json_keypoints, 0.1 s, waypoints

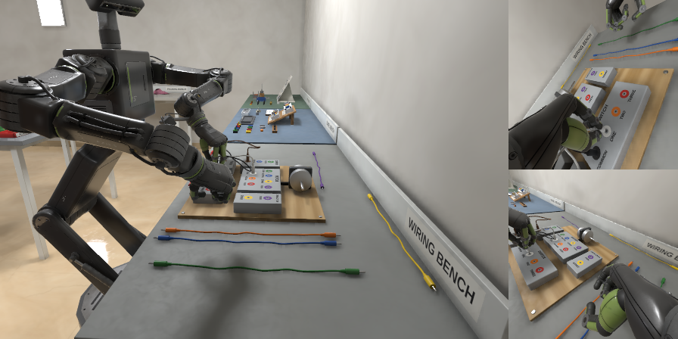R 429 -424 96, -22 42 -88, 88 48 1, 15, tips 17 26 106, 17 68 108, 7 44 74, -10 41 66, -21 39 59. L 383 -129 77, 8 4 -100, -86 51 -5, 0, tips 14 -36 124, 24 -48 125, 6 -54 126, -10 -43 56, -22 -42 51. Base. Camera 579 -1104 407, -6 94 -33, 100 7 0
{"right": {"points": [455.9, -474.0, 201.7, 414.0, -431.8, 96.0, 444.4, -415.3, 96.2], "thumb": [17.5, 26.1, 106.1], "index": [17.1, 67.8, 107.8], "middle": [6.6, 43.5, 73.9], "ring": [-10.0, 40.6, 66.0], "little": [-21.3, 39.0, 59.3]}, "left": {"points": [373.3, -133.9, 196.7, 374.0, -123.9, 76.7, 391.5, -134.3, 77.7], "thumb": [14.4, -35.5, 124.3], "index": [23.6, -47.6, 124.8], "middle": [6.1, -54.2, 126.0], "ring": [-9.9, -42.8, 55.5], "little": [-22.0, -41.6, 50.7]}, "base": [0.0, 0.0, 0.000]}

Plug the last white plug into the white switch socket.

{"right": {"points": [457.3, -474.1, 201.3, 414.4, -432.0, 96.0, 444.8, -415.6, 95.9], "thumb": [17.5, 25.1, 106.4], "index": [17.4, 68.3, 107.1], "middle": [6.6, 43.5, 72.8], "ring": [-10.1, 40.6, 65.8], "little": [-21.1, 39.5, 58.4]}, "left": {"points": [373.3, -133.3, 199.3, 373.9, -124.0, 79.3, 391.1, -134.1, 80.2], "thumb": [16.8, -55.4, 117.3], "index": [20.9, -41.3, 121.8], "middle": [5.4, -43.3, 120.9], "ring": [-10.0, -43.0, 55.2], "little": [-21.7, -41.6, 50.7]}, "base": [0.8, 0.2, 0.000]}
